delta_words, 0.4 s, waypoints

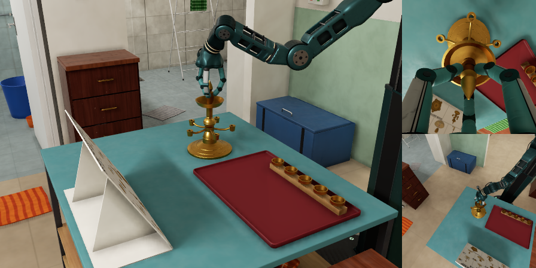R 27 450 1398, 0 100 -1, 70 -1 -71, 23, tips 0 -20 153, 17 10 153, -18 10 153. Base. Camera 677, 0 40 92, 100 1 0

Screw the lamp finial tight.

R left 1 cw 51 close 18t500525485i470482477m532482476 B500500500
